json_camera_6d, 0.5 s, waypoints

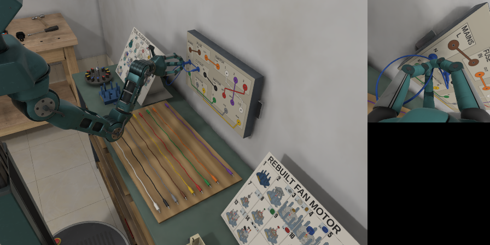R -14 -268 1316, 86 -18 48, 52 23 -83, 0, tips 0 2 149, 9 5 149, -8 5 154. Base. Camera 1766, 2 -77 -63
{"arm": {"position": [-0.014, -0.268, 1.316], "rotation": [-0.040, -0.956, -0.289, 0.515, 0.228, -0.826], "gripper": 0.000, "thumb": [0.000, 0.002, 0.149], "index": [0.009, 0.005, 0.149], "middle": [-0.008, 0.005, 0.154]}, "base": [0.000, 0.000, 0.000]}

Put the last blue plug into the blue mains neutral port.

{"arm": {"position": [-0.011, -0.264, 1.313], "rotation": [-0.035, -0.956, -0.290, 0.508, 0.233, -0.829], "gripper": 0.017, "thumb": [0.000, -0.017, 0.152], "index": [0.015, 0.008, 0.153], "middle": [-0.014, 0.009, 0.152]}, "base": [0.000, 0.000, 0.000]}
